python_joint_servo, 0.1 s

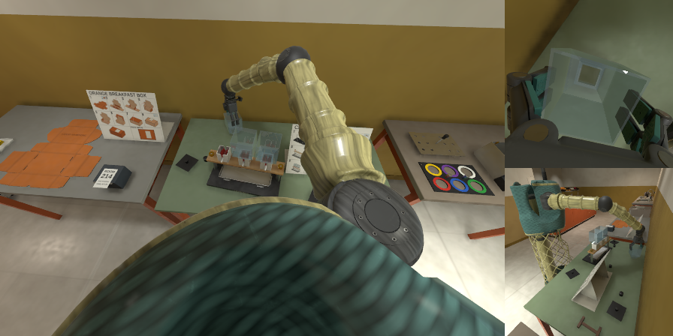R joints 93 33 43 56 -59 -55 -66, 924 -437 855, 0 -1 -100, -98 22 -1, 100. Torso joints 802. Base. Head -34 57. Camera 108 -40 1636, 45 -30 -84, -56 -83 0
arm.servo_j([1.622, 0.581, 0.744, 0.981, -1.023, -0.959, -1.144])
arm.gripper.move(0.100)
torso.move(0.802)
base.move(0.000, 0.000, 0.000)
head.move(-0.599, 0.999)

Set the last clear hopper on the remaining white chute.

arm.servo_j([1.647, 0.588, 0.735, 1.004, -1.024, -0.966, -1.135])
arm.gripper.move(0.096)
base.move(0.000, 0.000, -0.001)
head.move(-0.597, 0.999)
